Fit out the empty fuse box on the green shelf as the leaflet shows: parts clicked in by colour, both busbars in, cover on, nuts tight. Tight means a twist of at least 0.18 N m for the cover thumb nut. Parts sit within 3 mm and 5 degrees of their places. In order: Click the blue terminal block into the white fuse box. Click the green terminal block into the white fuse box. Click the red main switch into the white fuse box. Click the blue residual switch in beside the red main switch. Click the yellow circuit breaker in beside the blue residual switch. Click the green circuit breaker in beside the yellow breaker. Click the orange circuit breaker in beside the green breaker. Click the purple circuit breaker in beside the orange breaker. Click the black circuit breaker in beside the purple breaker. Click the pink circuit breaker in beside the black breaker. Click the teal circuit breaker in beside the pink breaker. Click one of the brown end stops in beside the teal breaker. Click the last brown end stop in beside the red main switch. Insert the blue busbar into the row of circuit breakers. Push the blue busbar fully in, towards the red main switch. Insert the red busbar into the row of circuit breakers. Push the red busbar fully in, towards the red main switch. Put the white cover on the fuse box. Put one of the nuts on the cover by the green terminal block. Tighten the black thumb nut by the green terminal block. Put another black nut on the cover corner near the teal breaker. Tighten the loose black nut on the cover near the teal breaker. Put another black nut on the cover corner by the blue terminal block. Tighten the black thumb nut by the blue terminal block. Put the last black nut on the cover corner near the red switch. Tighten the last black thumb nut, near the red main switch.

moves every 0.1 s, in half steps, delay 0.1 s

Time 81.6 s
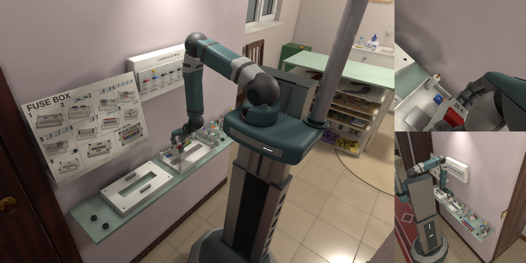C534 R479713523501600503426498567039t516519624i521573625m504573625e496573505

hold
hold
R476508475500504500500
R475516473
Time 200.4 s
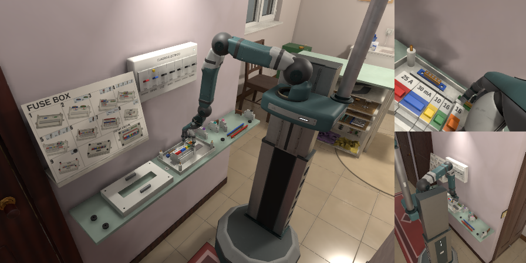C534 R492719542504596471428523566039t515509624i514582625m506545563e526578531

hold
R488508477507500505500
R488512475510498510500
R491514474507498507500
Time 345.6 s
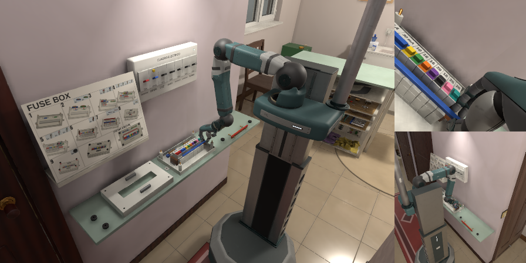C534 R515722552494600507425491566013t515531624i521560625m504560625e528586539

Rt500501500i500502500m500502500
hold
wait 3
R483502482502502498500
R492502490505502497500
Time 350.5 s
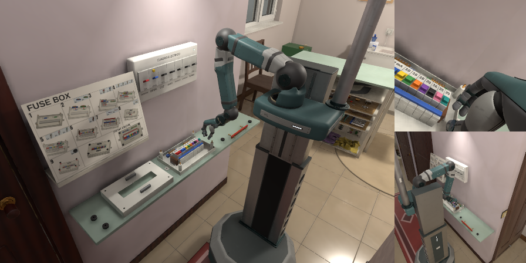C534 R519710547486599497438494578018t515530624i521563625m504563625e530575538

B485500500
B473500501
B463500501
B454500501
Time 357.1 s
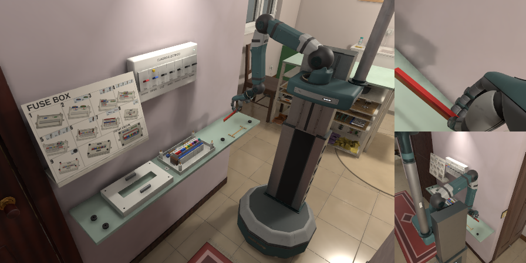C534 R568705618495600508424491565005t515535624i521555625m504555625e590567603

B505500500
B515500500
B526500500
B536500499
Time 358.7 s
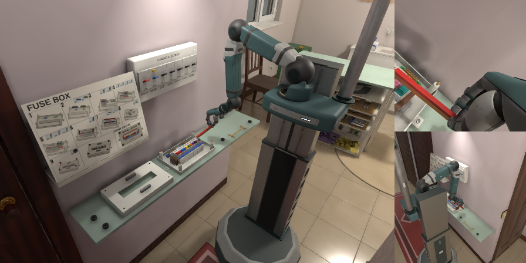C534 R523704566494600507425491565005t515535624i521555625m504555625e541567547

B530500499
B518500499
B507500500
hold
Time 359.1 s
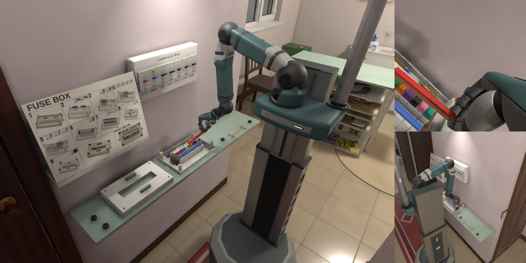C534 R513705555494600507425491565005t515535624i521555625m504555625e532568537

hold
hold
hold
hold
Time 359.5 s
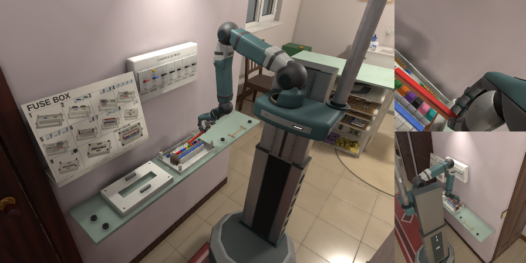C534 R513705554494600507425491565005t515535624i521555625m504555625e531568536

hold
hold
hold
hold
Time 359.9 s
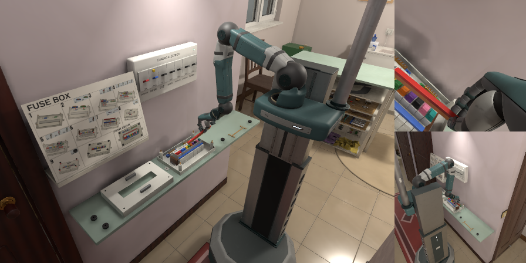C534 R513705554494600508425491565005t515535624i521555625m504555625e531568536

R463508493498502498500
R447516510496504497500
R440524515496504497500
R443528509
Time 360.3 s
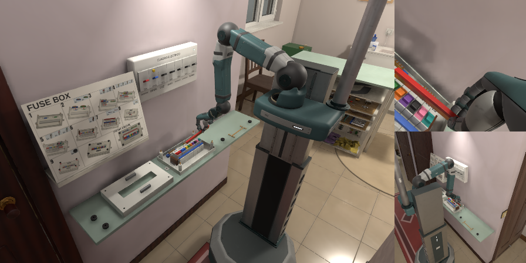C534 R509706557495600506425492566005t515535624i521555625m504555625e531568537

R451530501501500496500
R460528494501498494500
R470516486
hold
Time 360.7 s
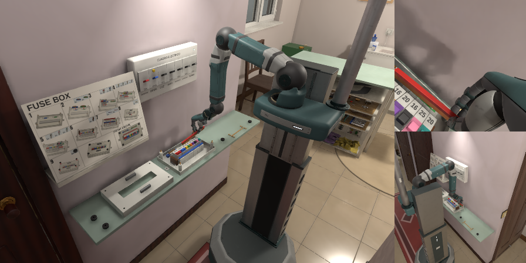C534 R503712563497600505425495565005t515535624i521555625m504555625e530574537

hold
R478512475500502498500
R478524475
R478524475
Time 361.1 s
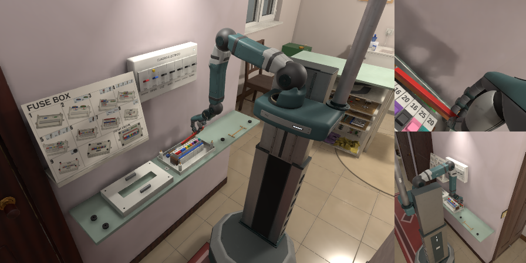C534 R503713563498600504424495565005t515535624i521555625m504555625e530575538

R480518478
R480512478503500496500
R480510478503498496500
R480506478503496496500
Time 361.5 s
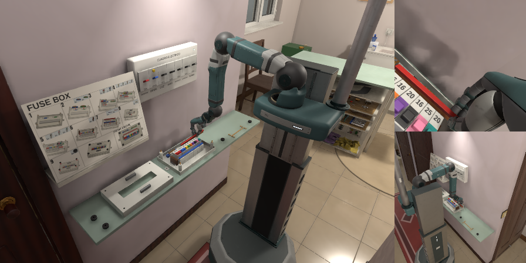C534 R503717563498600504424496565005t515535624i521555625m504555625e529578538

R480504476505496497500
R482502476505498497500
R482502476503498496500
R482502478
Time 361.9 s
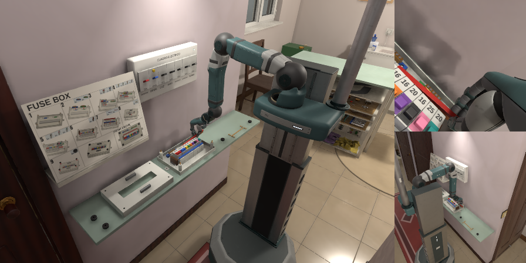C534 R503718562500600506422496562005t515535624i521555625m504555625e529579538

R482504476
hold
hold
R482504476
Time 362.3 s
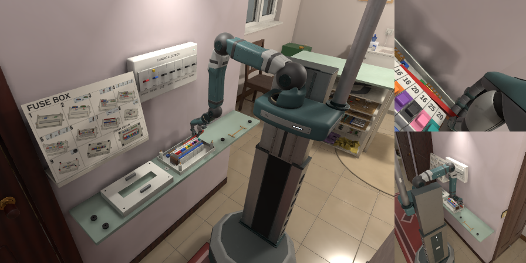C534 R503718562500600506421497562005t515535624i521555625m504555625e529579538

R482504476500504500500
R482504476
R482504478500504500500
R482506478500504500500
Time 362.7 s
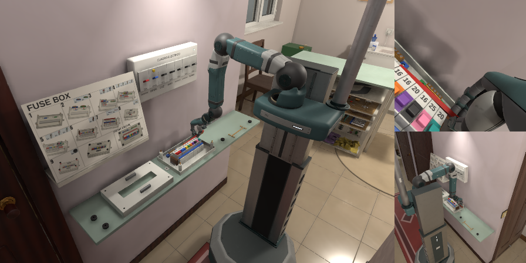C534 R503718562500600505422496563005t515535624i521555625m504555625e529580538

R479506480500504500500
R479504480500504500500
R479504480500504500500
hold
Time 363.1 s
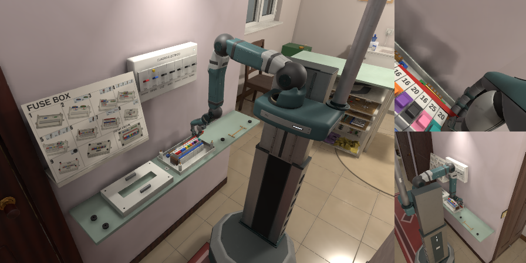C534 R503719562499600504423496564005t515535624i521555625m504555625e529580538

hold
hold
R480506476504504503500
R480512476505506507500
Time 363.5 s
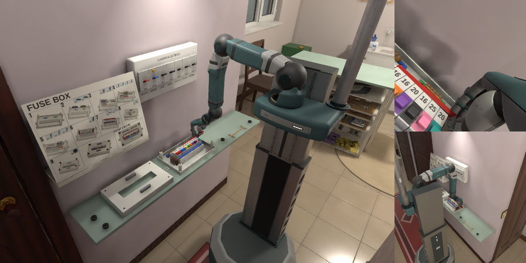C534 R503719562498600504424496565005t515535624i521555625m504555625e529581538

R480512476
R480510478
hold
hold
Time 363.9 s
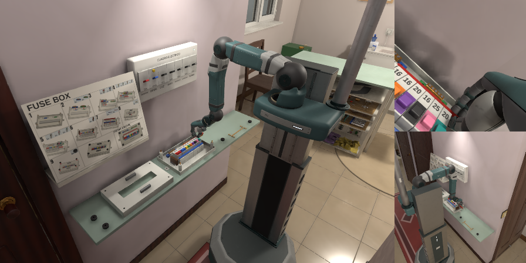C534 R503721562495600505425493566005t515535624i521555625m504555625e528584538

hold
Rt500504499i500497499m500499500
Rt501500500i500499500m500499500
Rt500498500i500502500m500502500
Rt500496500i500504500m500504500
hold
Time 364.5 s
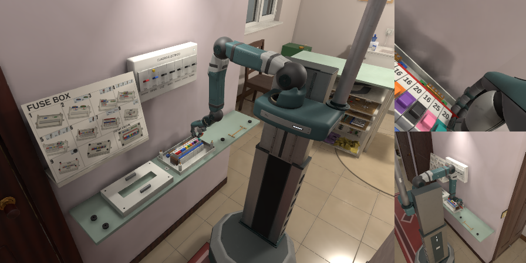C534 R503721562495600505425493566008t515533624i521556625m504557625e528584538

Rt500499500i500505500m500505500
hold
hold
hold
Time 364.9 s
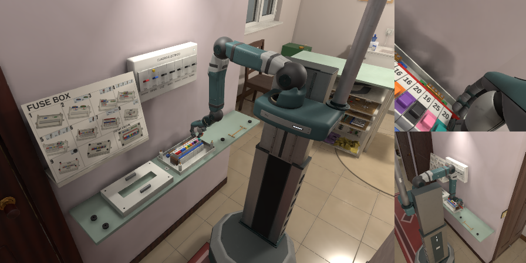C534 R503721562495600505425493566015t515532624i521562625m504562625e528584538

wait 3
R487504485502502498500t500499501
R497506495507502497500
R509504508509502496500
R517502520511502494500
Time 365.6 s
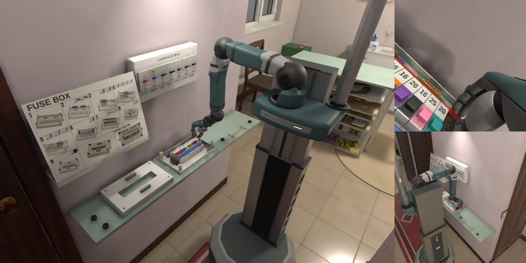C534 R505722564496600508425492566016t515531625i521562625m504562625e529584540

R514502521510502492500
R506502511507502493500
R496502501505502495500
hold
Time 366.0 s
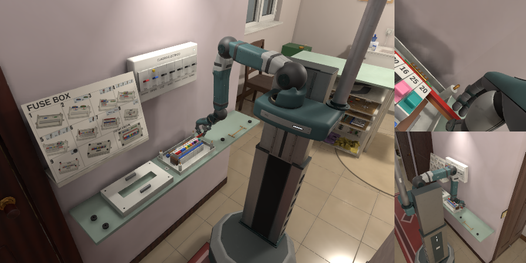C534 R511722571499599513425491566016t515531625i521562625m504562625e534585544

hold
hold
Rt500506500i500495500m500495500
hold
Rt500507500i500495500m500495500
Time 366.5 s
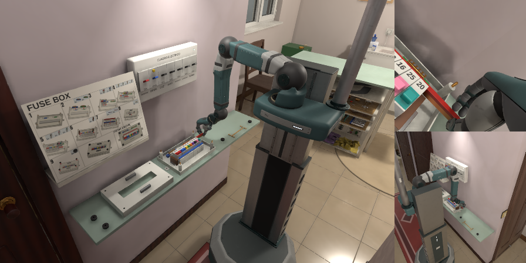C534 R512722572500599513425491566011t515533625i521560626m504560626e535585545

Rt500506500i500495500m500494500
Rt500502499i500499499m500499499
Rt500506498i500497499m500498499
Rt501511496i500495498m500498498
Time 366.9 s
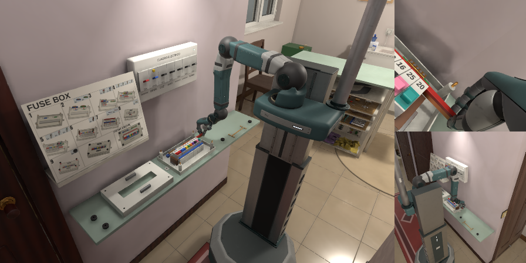C534 R512722572500599513425491566006t515536625i521557625m504557626e535585545

Rt501512496i500493498m500497498
R479504482m500496498
R481510482t501511496i499492497m500495498
R481514482
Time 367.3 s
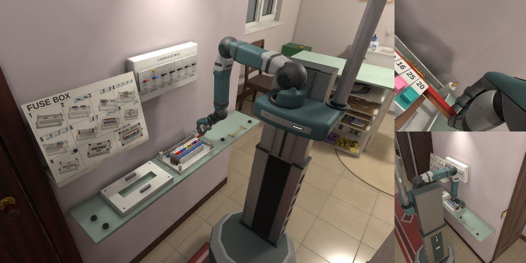C534 R512722572500599513425491566005t515538624i521557626m504557625e535585545

R479514482
R478510477
R475504473
R470500468500502500500
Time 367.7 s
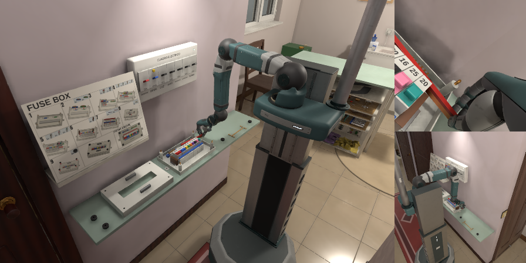C534 R512724572500599513425491566004t515537624i520556625m503557625e535587545

R466500465500502502500
R464500463498502502500
R465498461498500502500
R463498460498500502500
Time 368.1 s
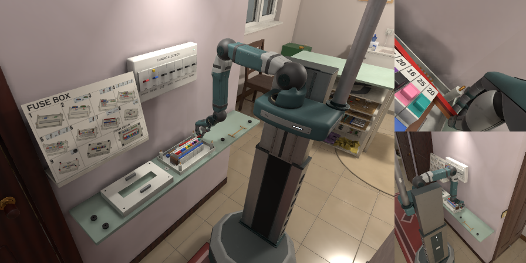C534 R509724569498599511425491566004t515537624i520556625m503557625e533587543

R463498460498500502500
R463498460498502502500
R463500458498502502500
R465500461500500502500
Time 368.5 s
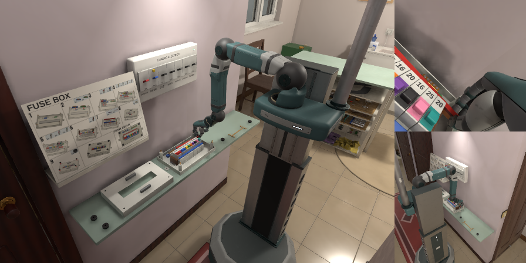C534 R506723565495600508425491566004t515537624i520556625m503557625e530585541

R468500465502498498500
R471500470503496496500
R473498472505494497500
R475498473
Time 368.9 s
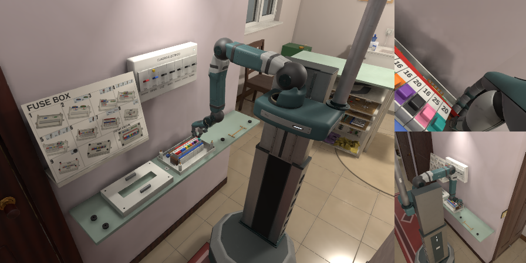C534 R504722563495600508424491564004t513537624i520556625m503556625e529585539

R476500475
R480500478498508502500
R484500479493516507500
R484502479493518507500
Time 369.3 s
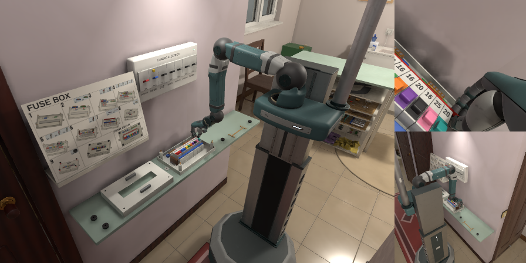C534 R503722562494600507425491565004t513537624i520556625m504556625e528585538

R482502478495510503500t504512497i500493498
R482502478500502498500
R480502478505494495500
R480502478507492493500
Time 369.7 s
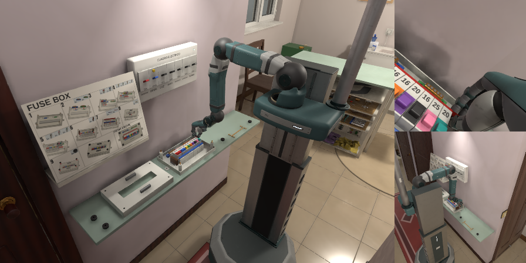C534 R503722562492600505428491569004t514537625i521556626m504557625e529585539

hold
hold
Rt503509497i500494498m501497499
Rt501503499i500498499m500499499
Rt500499500i500501500m500501500
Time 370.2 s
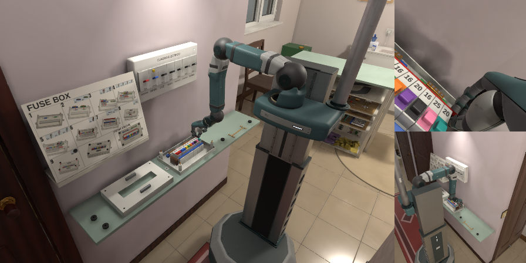C534 R503722562494600507425491566005t514537625i521556626m504557625e528585539

R480502478t500497500i500503500m499503500
Rt500495500i500505500m500505500
Rt501495500i500505500m500506500
Rt501497500m501503500
